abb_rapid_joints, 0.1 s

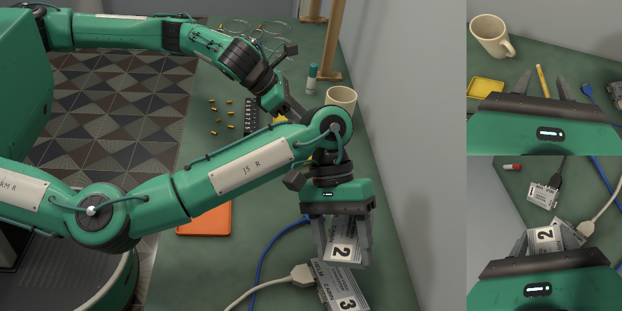R joints 88 19 -61 46 26 -106 134, 836 -376 135, 20 -61 -77, -77 38 -51, 65. L joints 84 12 -70 78 40 -81 62, 800 -4 124, 73 -5 -68, 0 -100 8, 54. Torso joints 379. Camera 669 -753 696, -3 73 -68, 100 5 1
T_ROB_R: MoveAbsJ [87.5,19.5,-61.3,46.0,26.4,-105.9,133.6], vmax, fine, tool0;
T_ROB_R: g_MoveTo 64.7;
T_ROB_L: MoveAbsJ [83.9,11.9,-69.8,77.7,39.7,-80.6,62.3], vmax, fine, tool0;
T_ROB_L: g_MoveTo 53.7;
Set_torso [379.4];

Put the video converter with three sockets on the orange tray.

T_ROB_R: MoveAbsJ [87.5,19.5,-61.2,46.1,26.4,-105.9,133.7], vmax, fine, tool0;
T_ROB_R: g_MoveTo 54.6;
T_ROB_L: MoveAbsJ [83.7,16.4,-68.0,79.3,41.4,-80.1,59.0], vmax, fine, tool0;
